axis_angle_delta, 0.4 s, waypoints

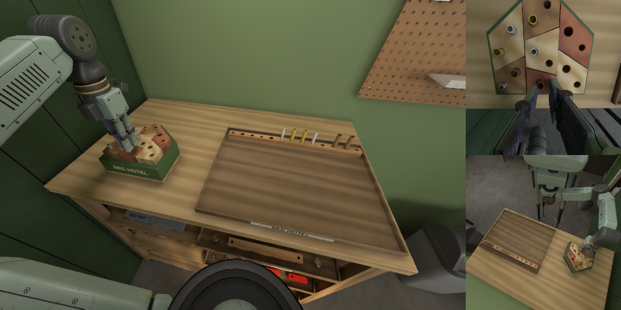R 601 314 132, 0 -2 -100, -19 -98 2, 18. Base. Head 2 45. Camera 237 3 451, 71 2 -70, 3 -100 0

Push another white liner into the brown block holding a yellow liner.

position: 4.0 -13.3 1.7; rotation: -0.55 0.83 -0.11 0.1; gripper: 1.8
base: 0.0 0.0 0.0
